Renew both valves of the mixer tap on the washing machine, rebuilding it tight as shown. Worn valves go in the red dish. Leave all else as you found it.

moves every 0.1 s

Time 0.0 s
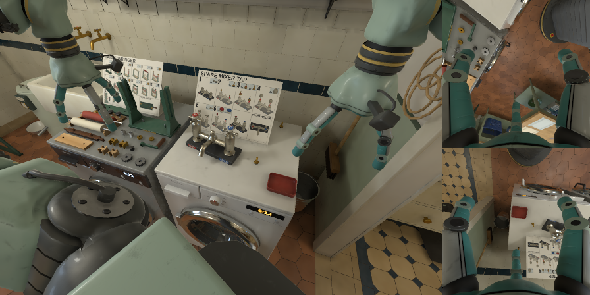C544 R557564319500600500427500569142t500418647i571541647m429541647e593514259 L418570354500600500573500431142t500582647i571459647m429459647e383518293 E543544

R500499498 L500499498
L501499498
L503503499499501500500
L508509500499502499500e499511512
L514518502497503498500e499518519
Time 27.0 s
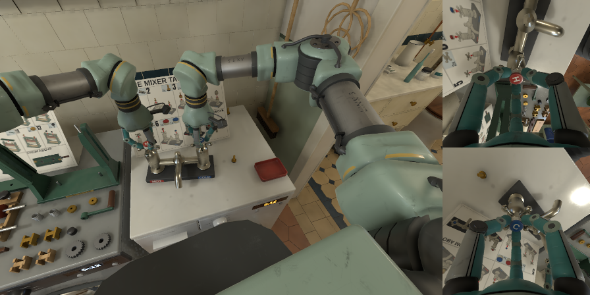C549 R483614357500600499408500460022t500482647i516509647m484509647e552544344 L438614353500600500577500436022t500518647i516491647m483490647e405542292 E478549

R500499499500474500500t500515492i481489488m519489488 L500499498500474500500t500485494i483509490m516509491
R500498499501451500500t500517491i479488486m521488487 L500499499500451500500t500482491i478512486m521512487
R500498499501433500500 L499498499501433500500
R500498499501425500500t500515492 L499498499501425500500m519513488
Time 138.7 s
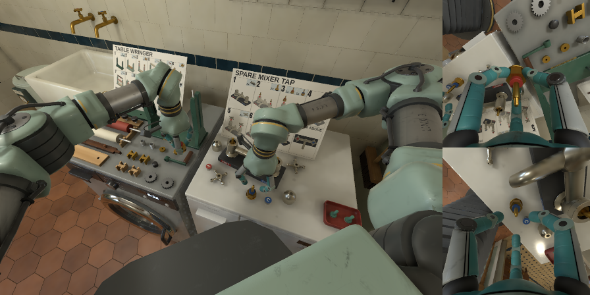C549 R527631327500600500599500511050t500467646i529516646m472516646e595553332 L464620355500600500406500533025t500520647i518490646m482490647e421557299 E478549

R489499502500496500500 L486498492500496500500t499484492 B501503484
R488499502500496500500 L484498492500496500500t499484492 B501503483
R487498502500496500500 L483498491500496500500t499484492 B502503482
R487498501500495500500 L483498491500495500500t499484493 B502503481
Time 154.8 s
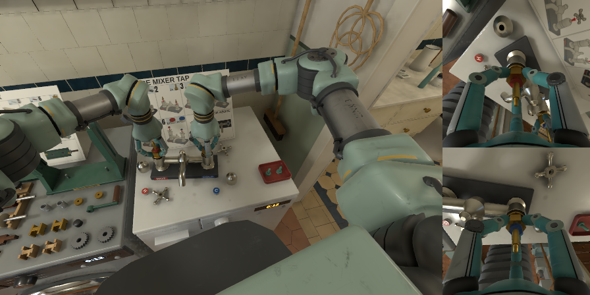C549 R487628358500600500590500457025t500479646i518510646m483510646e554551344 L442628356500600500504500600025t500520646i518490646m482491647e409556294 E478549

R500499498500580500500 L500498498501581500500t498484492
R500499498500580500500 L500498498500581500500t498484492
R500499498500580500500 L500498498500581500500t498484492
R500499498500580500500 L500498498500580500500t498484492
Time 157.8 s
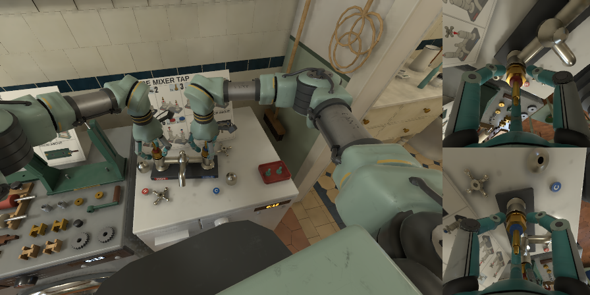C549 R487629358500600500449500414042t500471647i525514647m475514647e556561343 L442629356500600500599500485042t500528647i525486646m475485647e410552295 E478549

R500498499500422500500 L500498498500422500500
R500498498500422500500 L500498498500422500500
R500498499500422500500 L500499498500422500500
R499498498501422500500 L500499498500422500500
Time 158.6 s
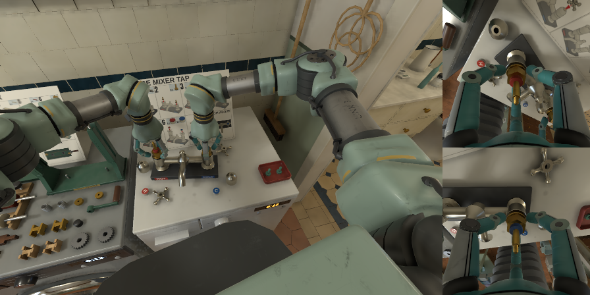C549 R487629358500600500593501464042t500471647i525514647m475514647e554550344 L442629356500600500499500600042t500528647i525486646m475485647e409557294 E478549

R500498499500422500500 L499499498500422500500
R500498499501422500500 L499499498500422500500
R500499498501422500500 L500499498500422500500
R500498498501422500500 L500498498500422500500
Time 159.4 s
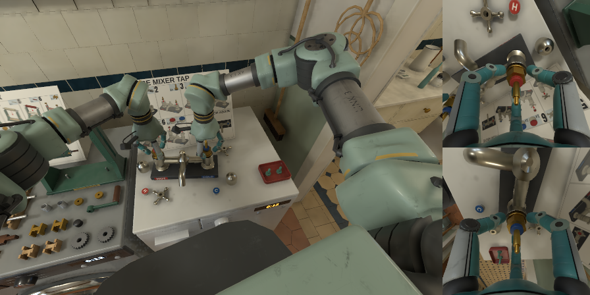C549 R487629358499600500521500598042t500471647i525514647m475514647e552543344 L442629356500600500401500483042t500528647i525486646m475485647e409564293 E478549

R500498499501429500500 L500498498500429500500e505514500
R500498498501451500500 L500498498500451500500
R500499498500474499500 L500499498500474500500
hold
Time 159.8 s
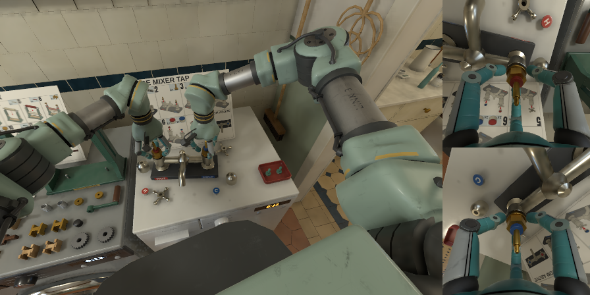C549 R487629358499600500461499592042t500471647i525514647m475514647e551541343 L442628356500600500429500429042t500528647i525486646m475485647e409567293 E478549

hold
R500498499500500500500
Rt500502500i498499500m501500500 Lt500498500i499500501m502501500
Rt500506500i495497500m504498500 L500498498500498500500t500495500i496502501m505503500
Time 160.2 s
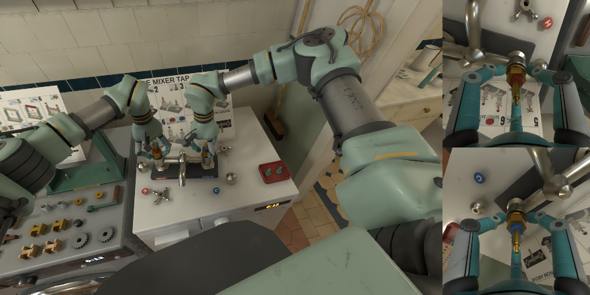C549 R487628358500600500458500591041t500471647i524514647m475514647e550541343 L442628356500600500432500427042t500528647i525486646m475485647e409567293 E478549

R500499498500501500500 L500498498500496500500i496502500
R500499498500502500500t500506500i495497500m504498500 L500498498500495500500t500495500i495503500m505503500
Rt500506500i495497500m504498500 L500499498500498500500t500495500i495503500m505503500
R500499499500502500500t500506500i495497500m504498500 Lt500495500i495503500m505503500
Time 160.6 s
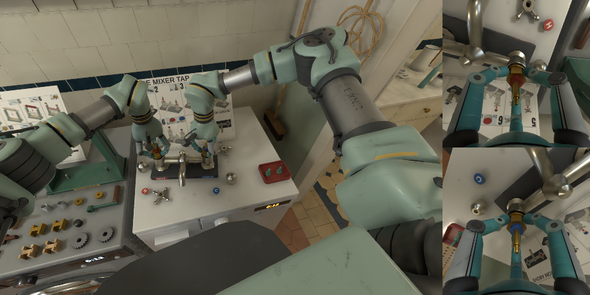C549 R487628358500600500459500591028t500479647i519511647m480512647e551541343 L442628356500600500435500424028t500521647i519489647m481489647e409567293 E478549

R500499499500503500500t500501499i499500499m504498500 L500499498500502500500t500501500i495503500m501501500
R500499499500519500500t500503498i496497498m503498499 L500499498500519500500t500498499i497502498m504503498
R500499499500542500500t500510496i488493494m509494495 L500499499500542500500t500491496i490506494m512507494
R500499498500563500500t500514495i483491492m513492493 L499499499500563500500t500487494i486508492m517509491
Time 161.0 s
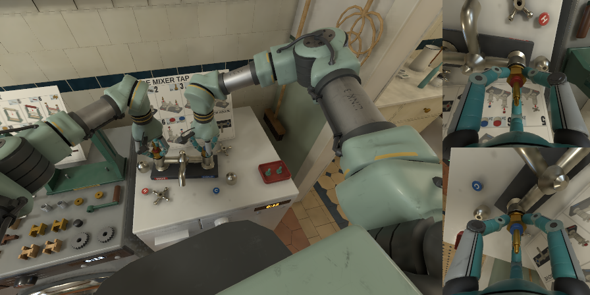C549 R487629358500600500475500597026t500479647i519510647m482511647e551542344 L442628356500600500424500435026t500521647i517489646m481490647e409567293 E478549

R500498498500574500500t500513495 L499499499500574500500t500488495i488508493m516507492
R500498499500577500500 L500498498500578500500i488508494
R500498499500578500500m512491494 L500498498500579500500t500488495i487509493m517508492
R500498499500578500500t500513493i482490490m514490492 L500498498500580500500t500487494i484511491m518509490
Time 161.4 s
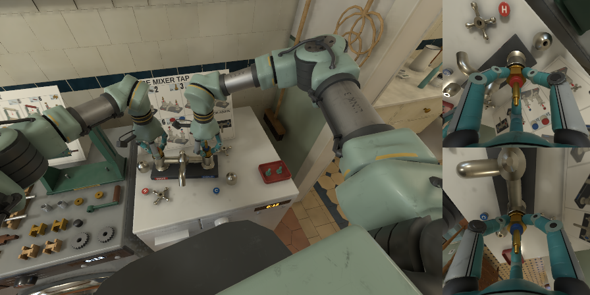C549 R487629358500600500563500578025t500480647i518510647m482511646e552544344 L442629356500600500403500524025t500520646i517490646m482490646e409562294 E478549

R500498499500578500500t500515493i480490489m516489491 L500498498500580499500t500485493i483512490m520510489
R501498499500578500500t500516492i479489488m517489490 L500498498500579500500
R501498498500578500500 L500498498500579500500
R501498498500578500500 L500498498500579500500e505495503
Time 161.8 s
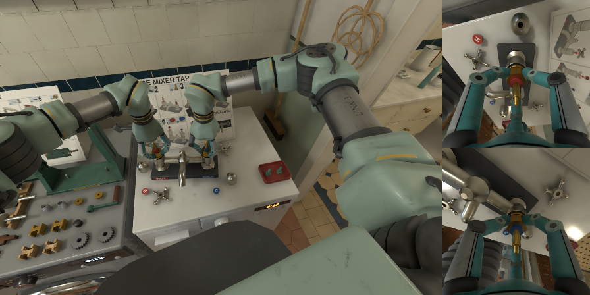C549 R487629358499600500600501503025t500480647i518510647m482511646e553548344 L442629356500600500457500590025t500520646i517490646m482490646e409558294 E478549

R501498498500578500500i480489489 L500498498500579500500
R501498498500578500500 L500498498500579500500
R500498498500578500500 L500498498500579500500
R500498498500578500500 L500498498500579500500
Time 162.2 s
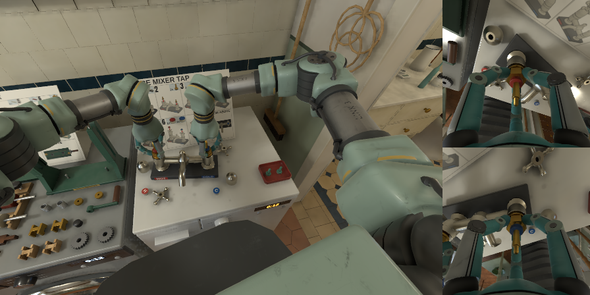C549 R487629358499600500567501426025t500480647i518510647m482510646e555552344 L442629356500600500541500591025t500520646i517490646m482490646e410556294 E478549

R500498498499578500500 L500498498500580500500
R500498498499578500500 L500498498500580500500
R500498498499579500500e499521499 L500498498500580499500
R500498498500578500500 L500498498500579500500
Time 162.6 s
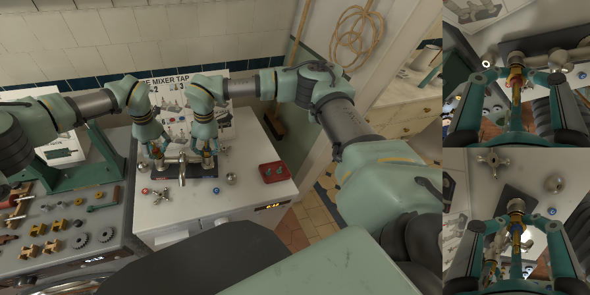C549 R487629358500600500487500401025t500480647i518510647m482511646e555557343 L442629356500600500597500526025t500520646i517490646m482490646e410553295 E478549

R500498498500578500500 L500498498500579500500
R500498498500578500500 L500498498500579500500
R500498498500578500500 L500498498500579500500
R500498498500578500500 L500498498500579500500
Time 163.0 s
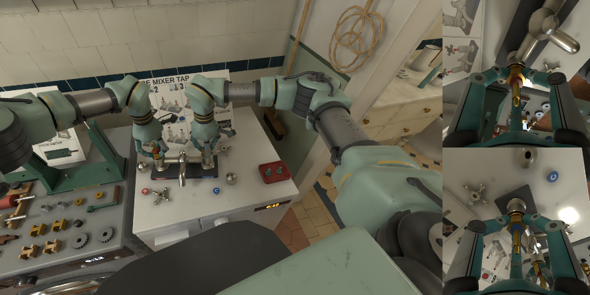C549 R487629358500600500416500446024t500481646i518510647m482511646e556563343 L442629356500600500582500443025t500520646i517490646m482490646e411551295 E478549

R500498498500577500500 L500498498500579500500
R500498498500561500500t500515493 L500498498500562500500
R500498498500538500500i481490490m516489491 L500498498500538500500
Li484512491m520509490
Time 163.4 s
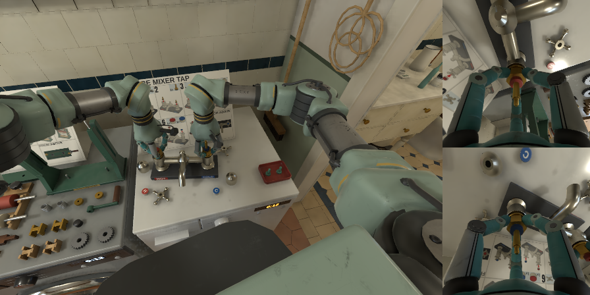C549 R487629358500600500400500506025t500481646i518510647m482511646e556568342 L442629356500600500531500405025t500520646i517490646m482490646e411549295 E478549

Rt500511495i485492493m512491494 Lt500489496i489509494m515506493
hold
Li488509494m515507493
Rt500508497i490494496m508494496 Lt500493497i492506496m510505496
R500498499500499500500t500502499i498499499m502499499 Lt500498499i498501499m502501499
Rt500499500i501500500m499500500 L500498498500499500500t500501500i501500500m499500500
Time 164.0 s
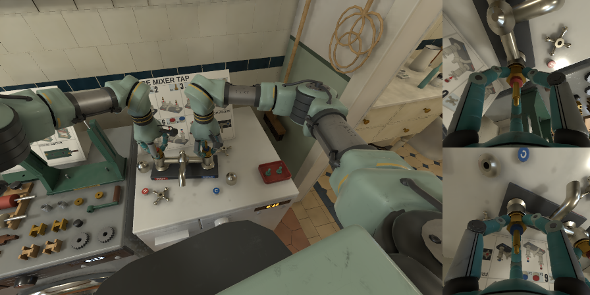C549 R487629358500600500400500508026t500480647i518511647m481511647e556569342 L442629356500600500529500404026t500521647i518490646m482489647e411549295 E478549

R500498499500498500500t500498500i502501500m498501500 L500498498500498500500t500502500i502499500m498499500
R500499499500498500500t500497500i503501500m497501500 Lt500503500i503499500m498498500
R500499499500497500500t500494500i505503500m496502500 L500499498500498500500t500505500i504498500m496497500
R500499498500491500500t500493500i505503500m495503500 L499499498500491500500t500506500i505497500m495497500
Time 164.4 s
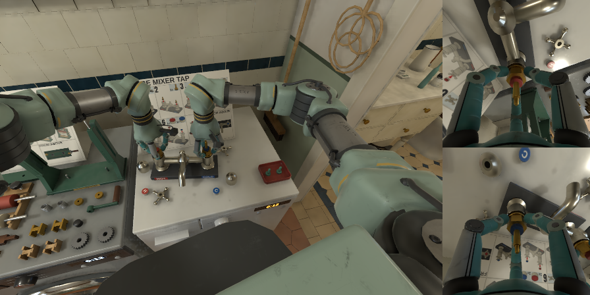C549 R487629358500600500400500505034t500476647i522512647m478512647e556568342 L442629356500600500531500405033t500524647i521488647m479487647e411549295 E478549

R499498498501470500500m497502500 L499499498500469500500
R499498498501447500500i502501499 L499499498500447500500e500510500
R500498499501430500500 L500499498500430500500
R500499499500424500500 L499499498500424500500
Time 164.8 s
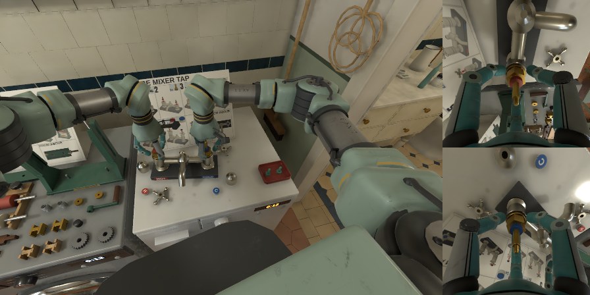C549 R487629358500600500404500471042t500471647i525514647m475514647e556565343 L442629356500600500562500421042t500529647i525486647m475485647e411551295 E478549

R500498499500422500500 L499499498501422500500
R500499498500422500500 L500499498501421500500
R500498498500421500500 L500499498501421500500
R500498498501421500500 L500498498500421500500
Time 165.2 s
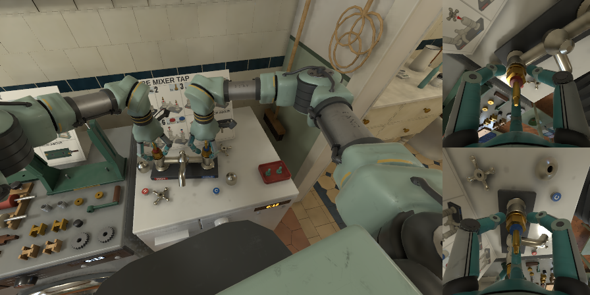C549 R487629358499600500470500405042t500471647i525514646m475514647e556559343 L442629356500600500600500507042t500529647i525486647m475485647e410553295 E478549

R500498499501421500500 L500498498500422500500
R499498499501422500500 L500499498500422500500
R499498498500422500500 L500499498500422500500
R499498498500421500500 L500499498500421500500
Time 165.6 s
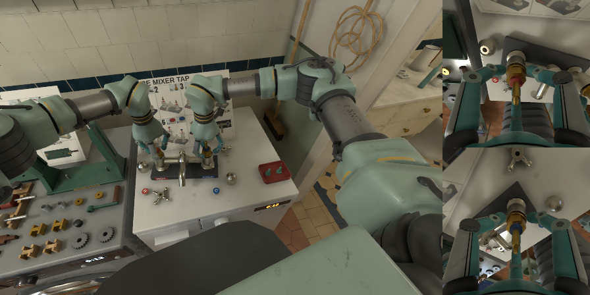C549 R487629358499600500554500416042t500471647i525514646m475514647e555554344 L442629356500600500559500581042t500529647i525486647m475485647e410555295 E478549

R500498499500421500500 L500498498500421500500
R500499499501421500500 L500498498500421500500e501514499
R500499499501422500500 L500499498500421500500
R500499498501421500500 L499499498500421500500
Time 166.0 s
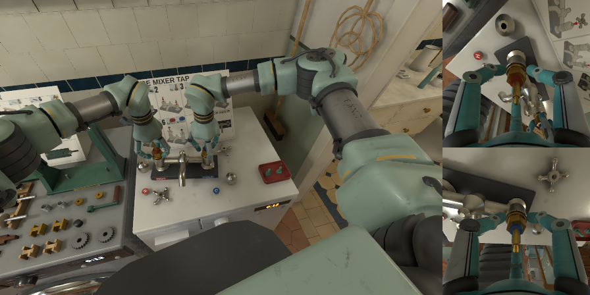C549 R487629358499600500597501477042t500471647i525514646m475514647e554550344 L442629356500600500487500599042t500529647i525486647m475485647e409558294 E478549

R500498498501421500500 L499499498500421500500
R500498498500421500500 L499499498500421500500
R500498499500422500500 L500499498500421500500
R500498499500422500500 L500499499500422500500
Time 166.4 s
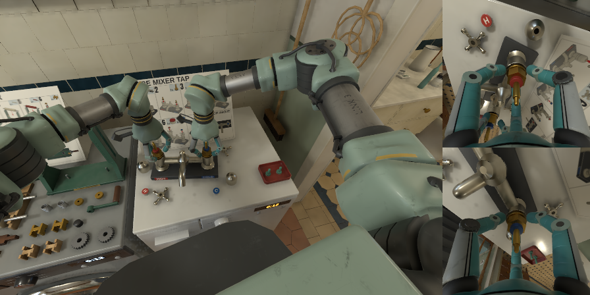C549 R487629358499600500580500560042t500471647i525514646m475514647e553546344 L442629356500600500415500553042t500529647i525486647m475485647e409562294 E478549

R500499499501422500500 L500499499500422500500
R500499499501421500500 L500498499500422500500
R500499498501421500500 L500499498500421500500
R500498498500428499500 L500498498500428500500
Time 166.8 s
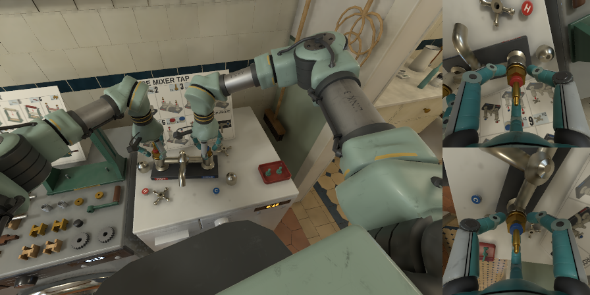C549 R487629358499600500506500600042t500471647i525514646m475514647e551543344 L442629356500600500405500470042t500529647i525486647m475485647e409565293 E478549

R500498498500450500500 L500499498500450500500
hold
R500499499500491500500 L500498498500491500500
hold
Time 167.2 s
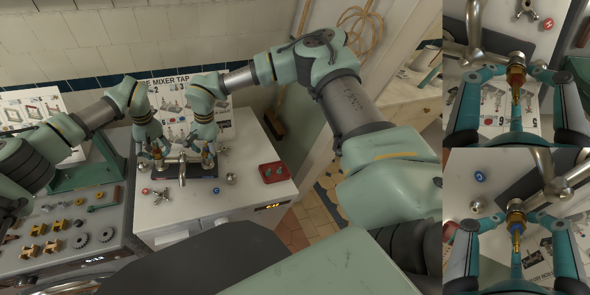C549 R487629358499600500454500589042t500471647i525514646m475514647e551541343 L442629356500600500434500425042t500529647i525486647m475485647e409567293 E478549

hold
R500498498500501500500t500502500i499500500m502499500 L500499498500501500500t500498500i498501500m502501500
Rt500506500i496498500m504497500 Lt500495500i496502500m505503500
R500498498500502500500m504497500 L500499498500502500500t500495500i496502500
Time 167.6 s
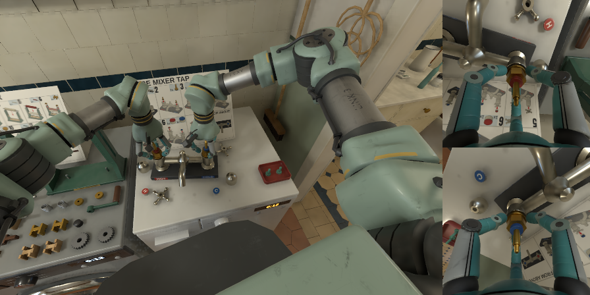C549 R487629358499600500454500589036t500475647i523514646m477513647e551541343 L442629356500600500434500425036t500526647i523487647m477487647e409567293 E478549

R500499498500502500500t500506500i496498500m505497500 L500499499500502500500t500495500i496502500m505503500
R500499499500503500500t500506500i496498500m505498500 L500498499500503500500t500495500i496502500m505503500
R500499499500506500500t500506500i496498500m505498500 L499498499500506500500t500495500i496502500m505503500
R500499499500526500500t500501500i496498501m501500500 L500498498500526500500t500499500i496502500m501501499
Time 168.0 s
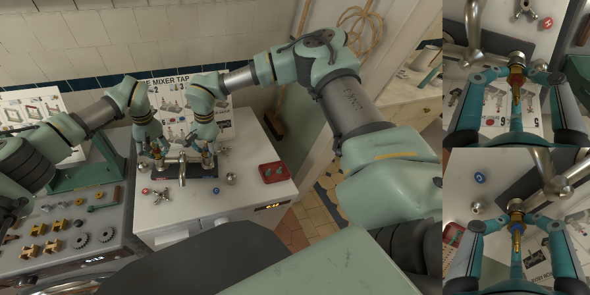C549 R487629358499600500456500590028t500479647i520512647m481511647e551541344 L442629356500600500432500427028t500522647i519489647m481489648e409567293 E478549

R500499499500549500500t500503499i499499500m502499499 L500499498500549500500t500498500i499500500m503502499
R499499499500567500500t500509496i492496496m509494495 L500499498500567500500t500493497i493505496m510505495
R500499499500575500500t500514494i486493492m515490492 L500499499501576500500t500487494i486510492m518508491e502492503
R500499499500578500500m514490493 L500499498500578500500t500483492i482512489m523511488
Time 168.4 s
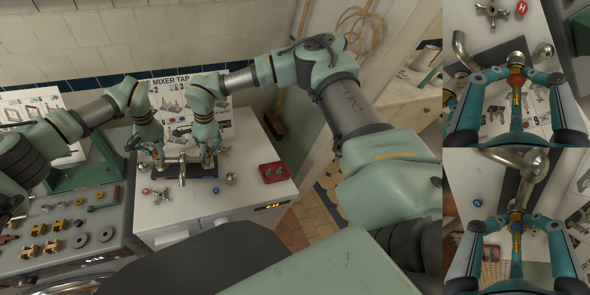C549 R487629358500600500526500597025t500480647i519510646m483511646e551543344 L442629356500600500401500490025t500520647i518489646m482490647e409564294 E478549

R500498499500579500500t500514494i485493493m515489492 L500498498500579500500t500486494i485510492m519509491
R500498499500579500500t500516493i484492492m517488491 L500498498500579500500t500485493i483511491m520510490
R500498499500579500500t500517492i482491491m518488490 L500498498500579500500t500484493i482511490m521510489
R500498499500579500500 L500498498500579500500
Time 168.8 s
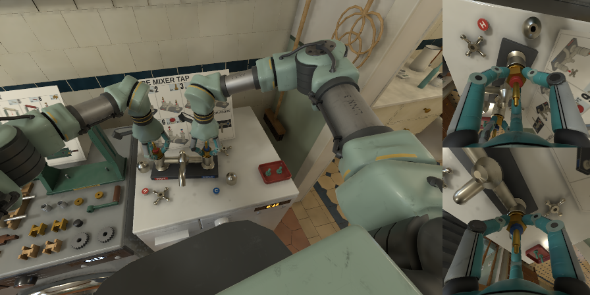C549 R487629358499600500591501542025t500480647i518510646m482510646e553547344 L442629356500600500428500570025t500520647i518490646m482490647e409560294 E478549

R500498498500579500500 L500498498500579500500
R500498498500579500500i482491490 L500498498500579500500
R500498498500579500500 L500498498500578500500
R501498498500579499500 L500498498500579500500
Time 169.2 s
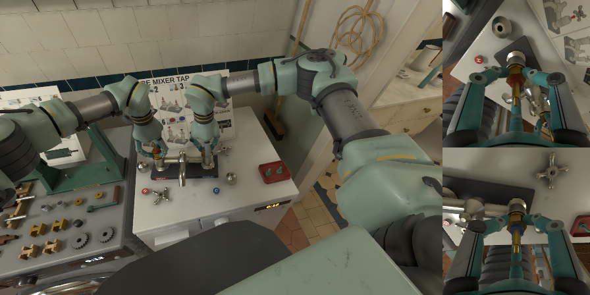C549 R487629358499600500590501457025t500480647i518511646m482510646e554550344 L442629356500600500507500600025t500520647i518489646m482490647e409557294 E478549

R501498498500579499500 L500498498500579500500
R500498498500579500500 L500498498500579500500
R501498498500579500500 L500498498500579500500
R501498498500579500500 L500498498500579500500
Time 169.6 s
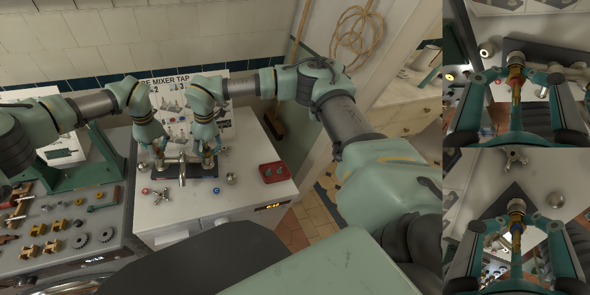C549 R487629358499600500525501403025t500480647i518511646m482510646e555555344 L442629356500600500581500558025t500520647i518489646m482490647e410553295 E478549

R500498498500579500500 L500498498500579500500
R500498498500579500500 L499498498500579500500e503499502
R500498498500579500500m518487489 L499498498500579500500
R500498498499578500500 L499498498500579500500
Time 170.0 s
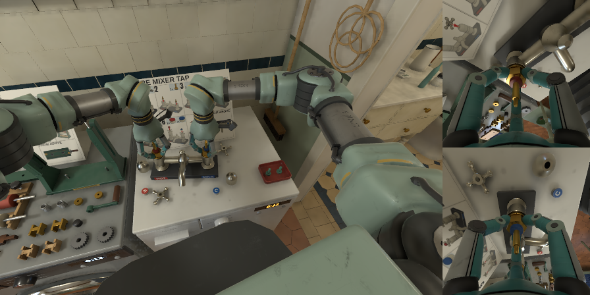C549 R487629358500600501442500419025t500480647i518511646m482510646e556560343 L442629356500600500597500475025t500520647i518489646m482490647e411551295 E478549

R500498498499578500500 L500498498500579500500i482512490
R500498498500579500500 L500498498500579500500
R500498498500575500500 L500498498500575499500
R500498498500555500500 L500498498500555499500
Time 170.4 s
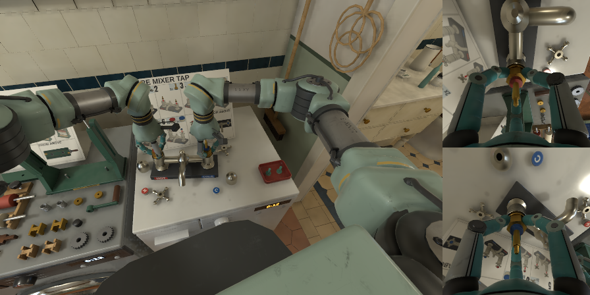C549 R487629358500600500400500490025t500480647i518511646m482510646e556566343 L442629356500600500545500410025t500520647i518490646m482490647e411549295 E478549

hold
Ri483489490 Lt500489495i487509493m515507493
R500498498500503500500
hold
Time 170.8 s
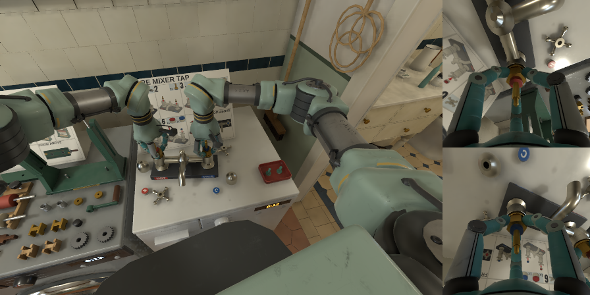C549 R487629358500600500400500508025t500480647i518511646m482510646e556567342 L442629356500600500529500404025t500520647i518490646m482490647e411549295 E478549

hold
hold
R500498498500499500500t500508497i491495496m510493496 Lt500494498i493505497m508504497
Rt500499500i499500500m501500500 L500498498500499500500t500499500i499500500m501500500
R500498498500498500500t500499500i501501500m499501500 L500498498500498500500t500501500i501499500m499499500
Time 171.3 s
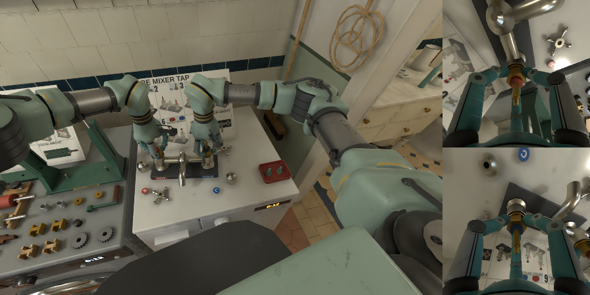C549 R487629358500600500400500507027t500479647i519511646m481511647e556567342 L442629356500600500529500404027t500521647i519489647m481489647e411549295 E478549

R500498498500498500500t500498500i502501500m498501500 Lt500503500i502499500m498499500
R500499499500498500500t500497499i503501499m497501499 L500499499500498500500t500504499i503499499m497498499
R500499499500494500500t500492500i506503500m494503500 L500499498500494500500t500507499i506497499m494497499
R499499499500475500500t500493500m495503500 L500499498500475500500i505497500
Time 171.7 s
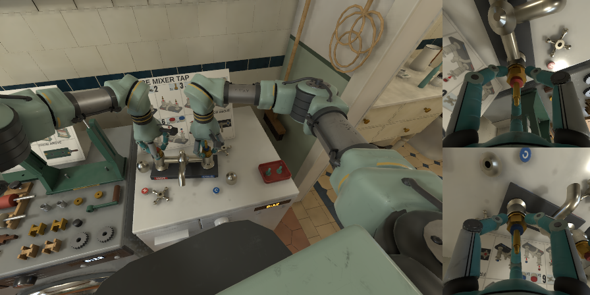C549 R487629358500600500400500503038t500473647i523514646m476513647e556567343 L442629356500600500533500406038t500527646i523487646m477487646e411549295 E478549

R499498499500452500500t500496500m497502500 L499499498500452500500t500503500m497498500
R499498499501434500500 L499499498500434500500
R500498498501427500500 L499498498500426500500
R500498498500424500500 L500498498500423501500
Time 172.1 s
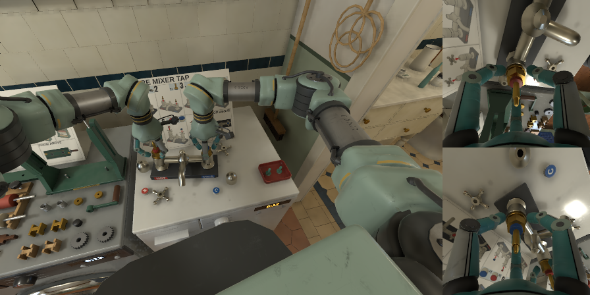C549 R487629358500600500421500439042t500471647i525515646m475514647e556563343 L442629356500600500586499448042t500529646i525486646m475485647e411550295 E478549

R500498498500424500500 L500498498500423501500
R500499499500423500500e496490501 L500499498500423500500e500511500
R500499499500424500500e496486501 L500499498501423500500
R500498499500423500500 L499499498501423500500
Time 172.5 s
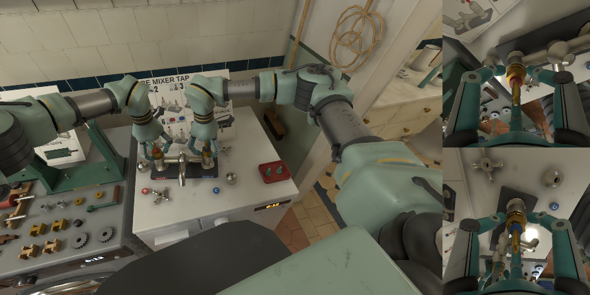C549 R487629358500600500494500400042t500471647i525515646m475514647e555559344 L442629356500600500595500531042t500529646i525485646m475485647e410553295 E478549

R500498498500424500500 L500499498500423500500
R500498498500423500500 L500499498500423500500
R500498498501423500500 L500499498500423500500
R500498499501423500500 L500498498500422500500
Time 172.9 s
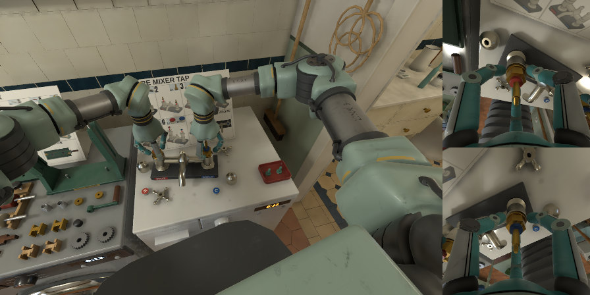C549 R487629358500600500563500423042t500471647i525515646m475514647e555553344 L442629356500600500549500587042t500529646i525485646m475485647e410555295 E478549

R500499498501424500500 L500498498500423500500
R500499498500424500500 L500499498500423500500
R500499498500424500500 L500499498500423500500e503514501
R500498499500423500500 L499499499500423500500
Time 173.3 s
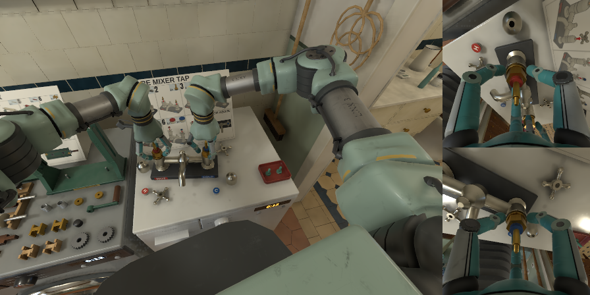C549 R487629358500600500600500507042t500471647i525515646m475514647e553549344 L442629356500600500456500590042t500529646i525485646m475485647e409558294 E478549

R500498499500423500500 L499498499500422500500
R500498499500423500500 L499499498500422500500
R500498499500427500500 L500499498500426500500
R500499498500447500500 L500499498500447500500
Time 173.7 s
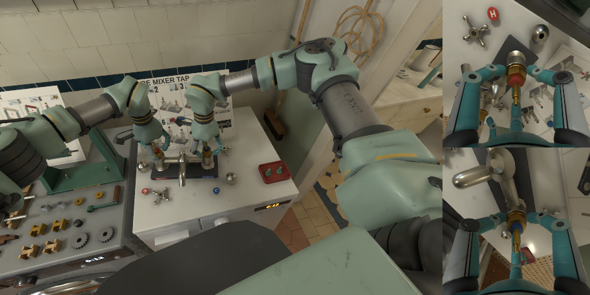C549 R487629358500600500562500578042t500471647i525515646m475514647e552545344 L442629356500600500404500527042t500529646i525485646m475485647e409562294 E478549

R499498499501470500500 L500499498500470500500
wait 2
R500499498
hold
Rt500506500i496497500m505498500 Lt500495500i496502500m504503500
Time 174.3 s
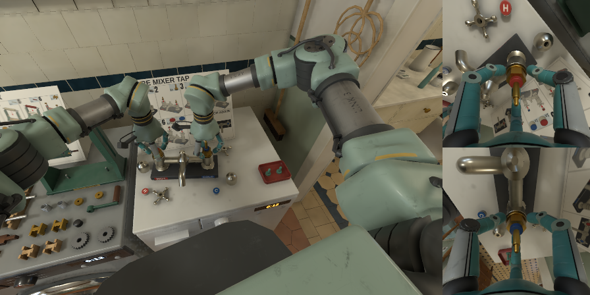C549 R487629358500600500548500588042t500471647i525515646m475514647e552544344 L442629356500600500401500510042t500529646i525485646m475485647e409563294 E478549

R500499498500501500500 L500498498500501500500
R500499499500502500500t500506500m505498500 L500498498500502500500t500495500i496502500m504503500
Rt500506500i496498500m505497500 Lt500495500i496502500m504502500
R500498499500503500500t500505500i496498500m504497500 L500499498500502500500t500496500i496502500m504502500
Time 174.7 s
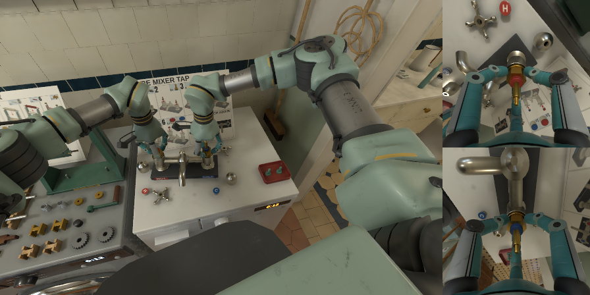C549 R487629358500600500549500587030t500478647i521512646m480512647e552545344 L442629356500600500401500512031t500523646i521488646m480488647e409562294 E478549

Rt500501500i496498500m504497500 L500499499500502500500t500498500i496503500m504502500
R500498499500514500500i496498500m500500499 L500499499500514500500t500501500i496503500m501500500
R500499499500534500500t500513495i487493494m514491493 L500499499500535500500t500494498i494504497m507504497
R500499498500555500500t500524488i475486484m527484483 L500499498500555500500t500483492i481511489m520511489
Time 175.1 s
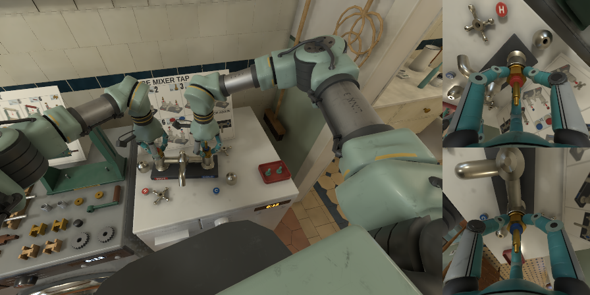C549 R487629358500600500560500580026t500479647i519510647m482511647e552545344 L442629356500600500403500525027t500522647i518489647m481490647e409562294 E478549

R500499498500567500500t500525486i473485481m529482480 L499498498501566500500t500477488i475515483m527515483
R501499499500571500500t500522488i475487484m525483483 L500498498501570500500t500479489
R501498499500572500500 L500498498500571500500m525514484
R501498499500573500500t500524487i472485481m528481480 L500498498500572500500i477516485
